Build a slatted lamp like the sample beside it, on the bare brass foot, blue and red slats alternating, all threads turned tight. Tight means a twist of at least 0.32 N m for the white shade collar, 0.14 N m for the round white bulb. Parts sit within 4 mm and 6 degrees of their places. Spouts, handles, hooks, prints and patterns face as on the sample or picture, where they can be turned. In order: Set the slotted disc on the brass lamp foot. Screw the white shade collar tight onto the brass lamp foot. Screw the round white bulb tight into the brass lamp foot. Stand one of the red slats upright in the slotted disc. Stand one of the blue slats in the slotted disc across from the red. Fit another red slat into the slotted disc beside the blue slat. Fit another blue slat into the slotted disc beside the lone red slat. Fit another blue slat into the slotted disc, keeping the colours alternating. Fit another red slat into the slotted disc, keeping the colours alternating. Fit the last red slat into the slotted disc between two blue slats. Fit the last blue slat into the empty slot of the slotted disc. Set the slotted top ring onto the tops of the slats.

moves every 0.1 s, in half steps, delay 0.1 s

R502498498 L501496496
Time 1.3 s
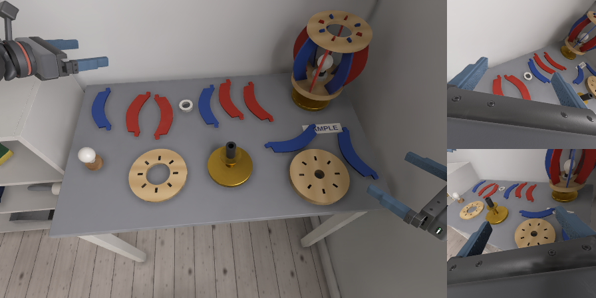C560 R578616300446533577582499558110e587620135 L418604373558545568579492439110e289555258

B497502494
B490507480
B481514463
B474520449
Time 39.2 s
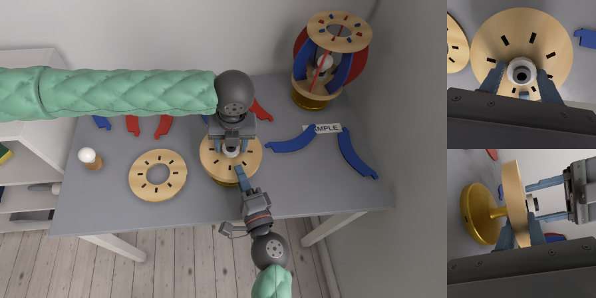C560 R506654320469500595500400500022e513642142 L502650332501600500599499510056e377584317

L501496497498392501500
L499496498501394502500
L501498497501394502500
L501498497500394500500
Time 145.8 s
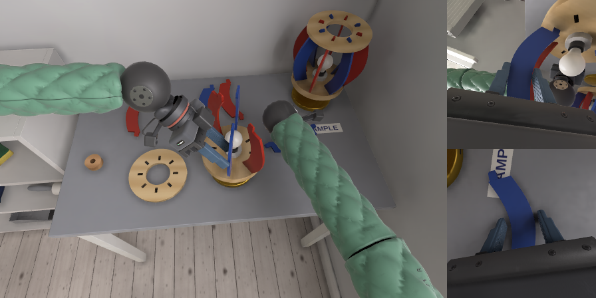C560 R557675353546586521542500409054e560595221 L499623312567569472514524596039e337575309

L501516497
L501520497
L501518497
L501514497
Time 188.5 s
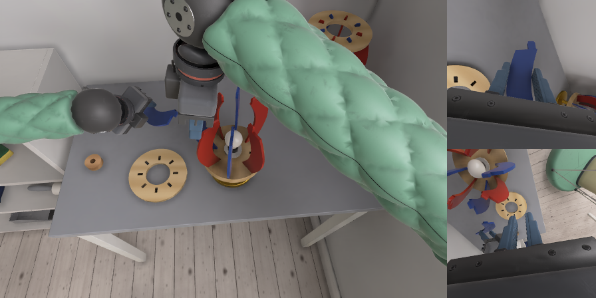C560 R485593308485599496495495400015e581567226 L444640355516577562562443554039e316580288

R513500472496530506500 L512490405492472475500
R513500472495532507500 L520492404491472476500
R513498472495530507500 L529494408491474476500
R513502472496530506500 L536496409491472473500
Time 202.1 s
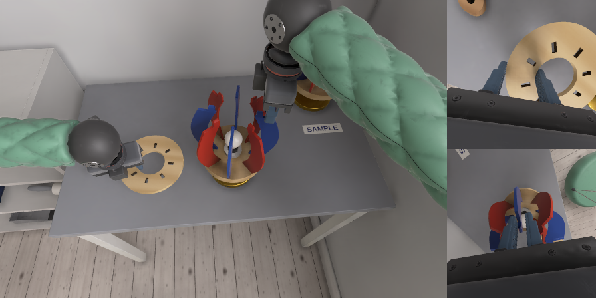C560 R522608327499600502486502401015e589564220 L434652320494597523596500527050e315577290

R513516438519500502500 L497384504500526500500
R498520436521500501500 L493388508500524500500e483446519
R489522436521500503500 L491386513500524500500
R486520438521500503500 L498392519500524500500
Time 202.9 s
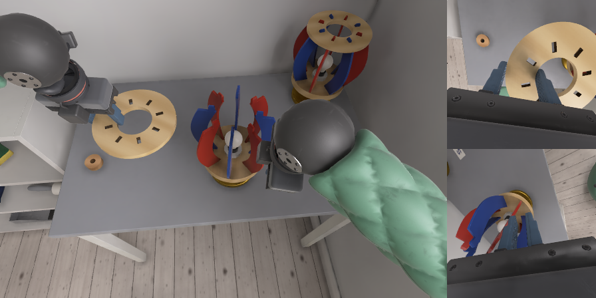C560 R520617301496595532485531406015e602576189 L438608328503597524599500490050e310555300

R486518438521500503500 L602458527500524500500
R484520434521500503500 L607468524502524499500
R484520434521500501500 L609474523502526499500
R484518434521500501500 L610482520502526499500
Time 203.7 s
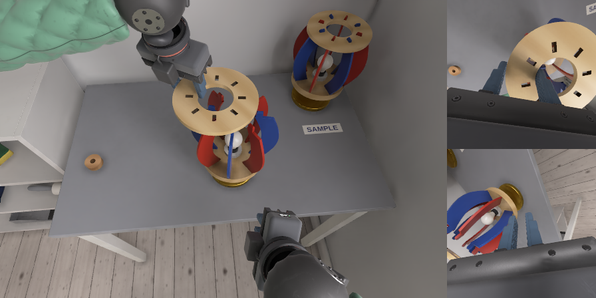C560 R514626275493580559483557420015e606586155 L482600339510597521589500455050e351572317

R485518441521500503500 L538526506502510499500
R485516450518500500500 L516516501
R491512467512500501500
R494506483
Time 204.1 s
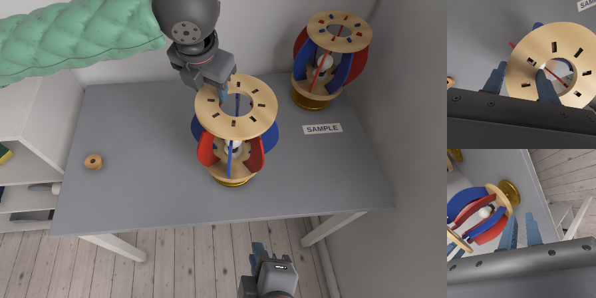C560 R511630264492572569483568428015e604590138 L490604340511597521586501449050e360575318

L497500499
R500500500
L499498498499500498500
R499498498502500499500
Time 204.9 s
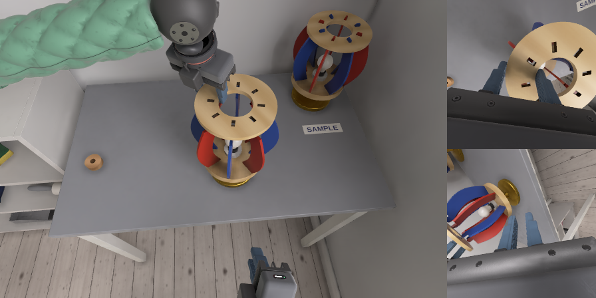C560 R511631263492570571482569430015e603590134 L490605340512597520586500449050e360575318

R500500500
R498500501
hold
hold
hold
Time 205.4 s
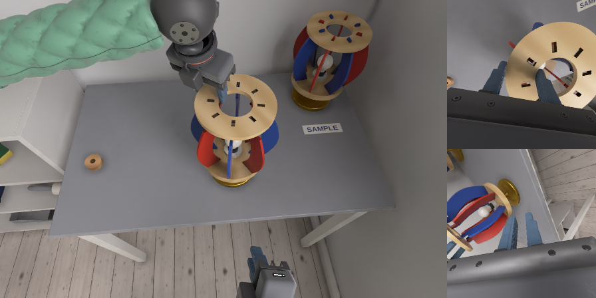C560 R511632264492570571482569430015e603591135 L490605340512597520586500449050e360575318

L501500497
L502504499502502499500
L499506498
L499504498
L499504498
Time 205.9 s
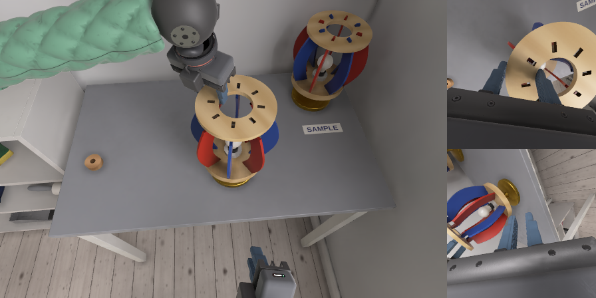C560 R511632264492570571482569430015e603591135 L490606341512597521586500449050e360576318

L501506497
L499510498
L499514498501500502500
L499516498502500504500
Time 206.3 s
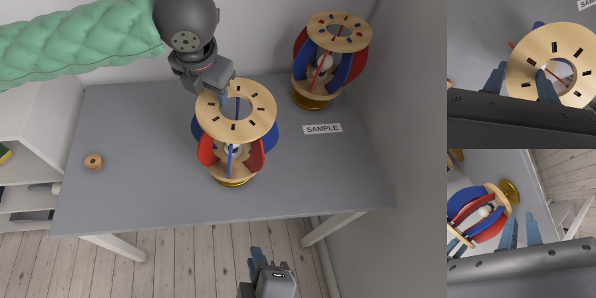C560 R511631264492570571482569430015e603591135 L490608341513597521586500449050e360576317

L499516498503500505500
L499512498
L497512499e514512498
hold
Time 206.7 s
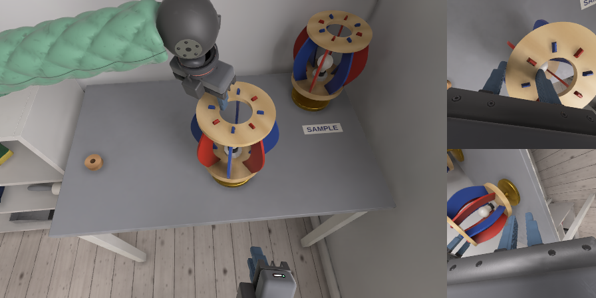C560 R511631264492570571482569430015e603591135 L490611341512597521586500449050e360577317

hold
hold
L497510499503500507510
hold
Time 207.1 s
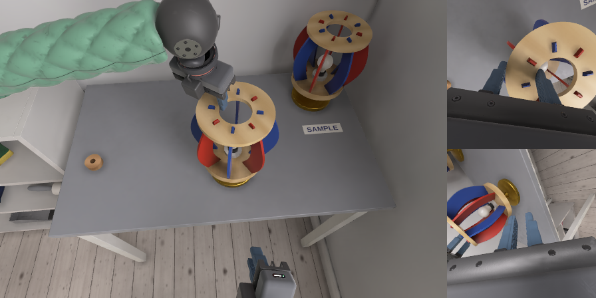C560 R511632264492570571482569430015e603591135 L490611340512597521586500448050e360578317

hold
hold
L498494496
hold
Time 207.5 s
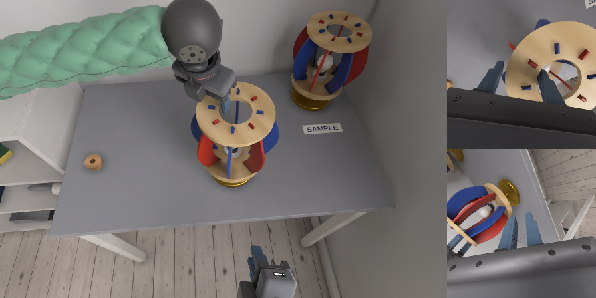C560 R511632264492570571482569430015e603591135 L490613341509597522586503448060e361578317

hold
hold
hold
L501484497
L499468498
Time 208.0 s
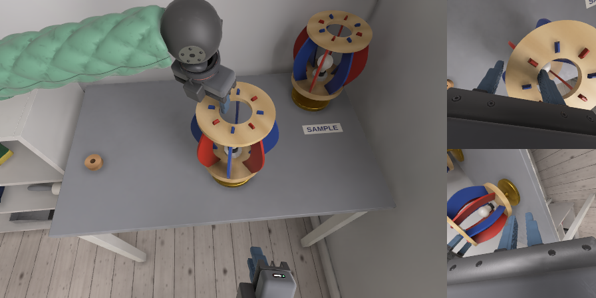C560 R511631264492570571482569430015e603591135 L490613341509597522586504449060e361578317

L497446499504500498500
L493432499507500497500
L484426499516500492500
L471430499525500488500
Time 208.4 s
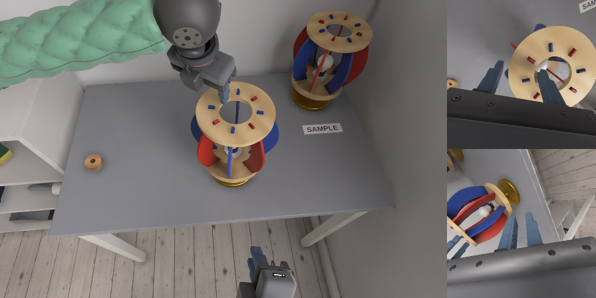C560 R511632264492570571482569430015e603591135 L490603341510596524586504449060e360575319

L451446499529500486500
L437460499531500485500
L430472498532500484500
L428478497532502484500
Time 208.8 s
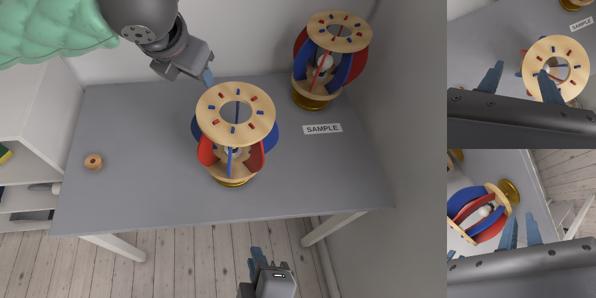C560 R511631264492570571482569430015e603591135 L481591341519588543586506450060e346568317

L428480497532502484500e400470459
L432480497531500485500
L448484494523500489500
L464488495516500492500
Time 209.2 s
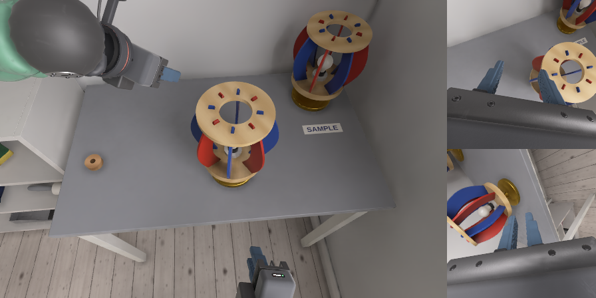C560 R511631264492570571482569430015e603591135 L465587341529573562587507451060e325561309

L485494496509500496500
hold
L501498497
hold
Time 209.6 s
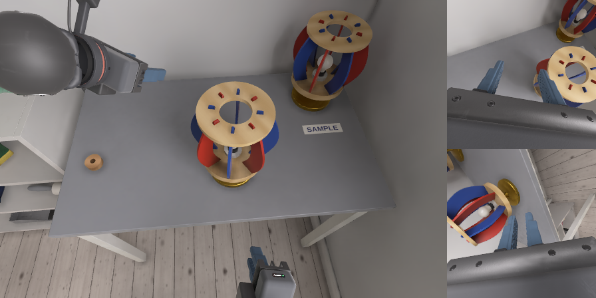C560 R511631264492570571482569430015e603591135 L461586340532567567587508451060e318557306

hold
hold
hold
hold
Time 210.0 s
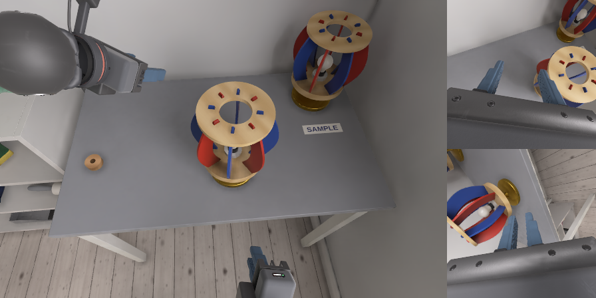C560 R511631264492570571482569430015e603591135 L460586341532567567587508451060e317557306

hold
hold
hold
hold
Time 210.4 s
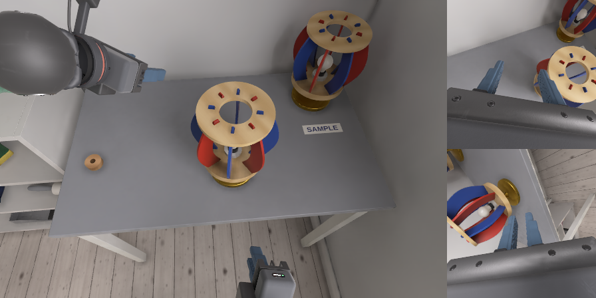C560 R511632264492570571482569430015e603591135 L461586341532567567587508451060e318557306

hold
hold
hold
hold
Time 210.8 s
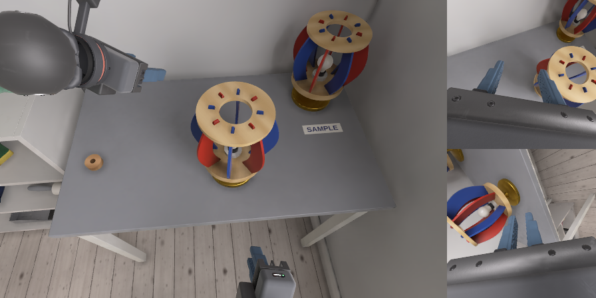C560 R511632264492570571482569430015e603591135 L461586341532567567587508451060e318557306

done
